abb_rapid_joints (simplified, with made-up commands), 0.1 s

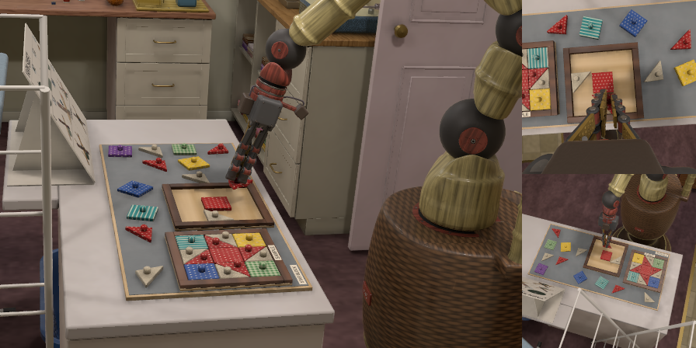R joints 18 -17 45 109 14 28 -33, 482 -111 85, 29 2 -96, 7 -100 0, 8. Torso joints 182. Camera 698 1558 795, -15 -91 -39, -99 12 8
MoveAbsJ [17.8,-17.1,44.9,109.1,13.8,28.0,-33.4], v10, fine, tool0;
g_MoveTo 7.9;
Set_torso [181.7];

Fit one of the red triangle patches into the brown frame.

MoveAbsJ [17.7,-16.8,45.2,109.1,13.8,27.4,-33.3], v40, fine, tool0;
g_MoveTo 7.3;
